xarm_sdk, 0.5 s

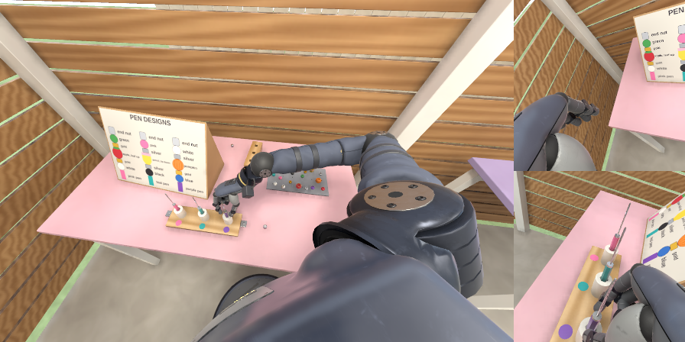R 378 -94 84, -24 28 -93, 72 69 2, 12, tips 15 28 125, 15 65 125, 6 44 64, -10 42 58, -22 41 53. L 445 354 442, 0 0 -100, -100 0 0, 96, tips 15 12 123, 21 -106 124, 4 -106 125, -13 -107 122, -28 -104 102. Base. Head -34 52. Camera 113 -42 625, 51 -35 -79, -56 -83 0
right.set_servo_cartesian([378.1, -94.0, 84.4, 178.7, -21.8, 134.3])
right.set_gripper_position(105)
right.move_thumb(15.1, 27.5, 124.5)
right.move_index(15.2, 64.7, 125.3)
right.move_middle(6.4, 44.1, 64.3)
right.move_ring(-10.0, 41.7, 58.0)
right.move_little(-21.9, 41.0, 52.7)
left.set_servo_cartesian([444.7, 353.7, 441.8, 179.9, -0.1, -90.0])
left.set_gripper_position(850)
left.move_thumb(15.1, 12.0, 123.1)
left.move_index(21.1, -105.7, 124.2)
left.move_middle(4.0, -106.2, 125.3)
left.move_ring(-12.5, -106.9, 121.5)
left.move_little(-28.1, -104.4, 102.2)
base.move(0.0, 0.0, 0.0)
head.move(-34.1, 51.8)

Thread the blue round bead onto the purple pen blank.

right.set_servo_cartesian([386.4, -103.0, 89.3, 178.7, -21.8, 134.3])
right.set_gripper_position(120)
right.move_thumb(15.1, 27.2, 124.5)
right.move_index(14.9, 67.4, 125.0)
right.move_middle(6.4, 42.6, 69.4)
right.move_ring(-10.0, 40.4, 65.8)
right.move_little(-21.6, 39.3, 58.7)
